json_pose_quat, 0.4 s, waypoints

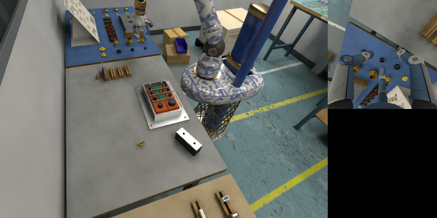R 392 -331 122, 4 3 -100, 100 1 4, 44, tips 0 -30 147, 26 15 147, -26 15 147. Base. Camera 641 720 705, -26 -59 -77, -94 33 7
{"arm": {"position": [0.392, -0.331, 0.122], "rotation": [0.004, 0.703, 0.710, 0.023], "gripper": 0.044, "thumb": [0.000, -0.030, 0.147], "index": [0.026, 0.015, 0.147], "middle": [-0.026, 0.015, 0.147]}, "base": [0.000, 0.000, 0.000]}

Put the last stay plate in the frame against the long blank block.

{"arm": {"position": [0.445, -0.299, 0.121], "rotation": [0.005, 0.704, 0.710, 0.016], "gripper": 0.031, "thumb": [0.000, -0.020, 0.147], "index": [0.022, 0.012, 0.147], "middle": [-0.021, 0.012, 0.147]}}
